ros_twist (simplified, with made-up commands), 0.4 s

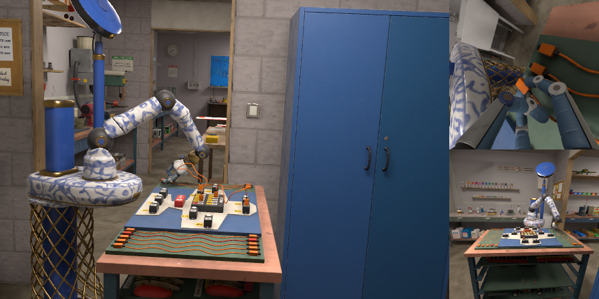R 201 349 45, -76 -7 -64, 64 8 -77, 21, tips 0 28 103, 14 1 145, -14 1 146. Base. Camera 1235 -1592 555, -34 93 -15, 93 35 4

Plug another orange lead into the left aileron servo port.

twist: {linear: {x: 0.083, y: -0.019, z: 0.100}, angular: {x: 0.65, y: -0.18, z: 0.27}}
gripper: {position: 0.006}
thumb: {thumb_x: 0.000, thumb_y: 0.000, thumb_z: 0.000}
index: {index_x: 0.000, index_y: 0.000, index_z: 0.000}
middle: {middle_x: 0.000, middle_y: 0.000, middle_z: 0.000}
cmd_vel: {linear: {x: 0.000, y: 0.000}, angular: {z: 0.000}}
